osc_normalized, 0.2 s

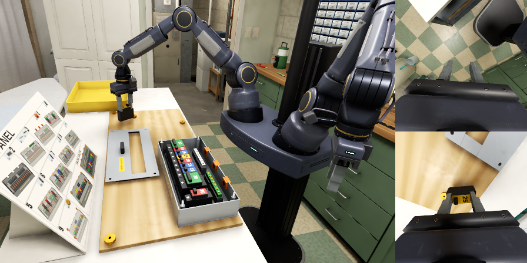R 515 -456 93, 0 0 -100, 95 30 0, 43. L 263 397 184, 0 0 -100, -82 -57 0, 41. Base. Camera 792 628 532, -47 -75 -45, -86 51 6

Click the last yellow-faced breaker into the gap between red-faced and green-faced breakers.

[0.003, 0.032, 0.205, 0.003, 0.001, 0.029, 0.40, 0.002, -0.002, 0.000, 0.000, 0.000, 0.000, 0.25, 0.000, 0.000, 0.000]
